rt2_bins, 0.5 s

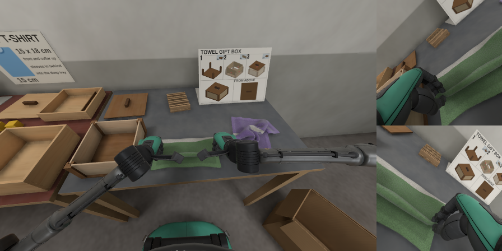R 406 -133 38, 10 1 -99, 99 2 10, 0, tips 14 34 125, 23 49 125, 5 49 126, -10 43 56, -22 42 51. L 399 100 36, 10 0 -100, -100 -1 -10, 2, tips 17 -40 122, 23 -58 125, 6 -56 124, -10 -43 56, -22 -42 51. Base. Head -3 40. Camera 141 -4 489, 67 -3 -74, -4 -100 1

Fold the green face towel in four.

0 125 128 124 128 128 128 255 127 122 130 129 135 131 129 135 130 128 127 130 128 128 128 125 128 124 128 128 128 255 127 132 130 129 124 129 128 125 128 128 129 130 129 129 129 128 128 128 128 128
